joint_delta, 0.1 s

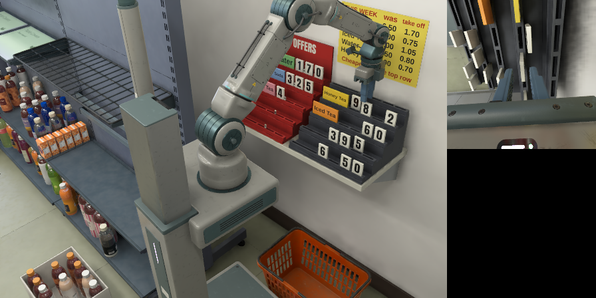R joints 3 38 -6 83 4 59 -103, 638 -66 213, 0 0 -100, 100 8 0, 25. Torso joints 576. Base. Camera -550 -885 1016, 46 67 -58, 79 -61 -7

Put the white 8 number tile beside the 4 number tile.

R503504500500499495497500 B500500500
